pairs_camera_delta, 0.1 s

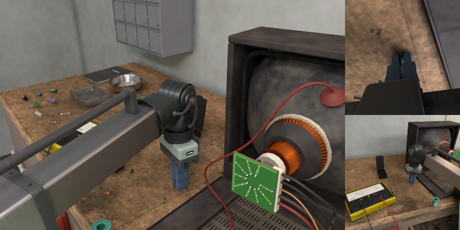R 18 159 743, 4 90 43, 48 36 -80, 7. Camera 479, -4 -90 -43

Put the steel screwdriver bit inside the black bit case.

position x=+0 y=+0 z=+0 grip=-3
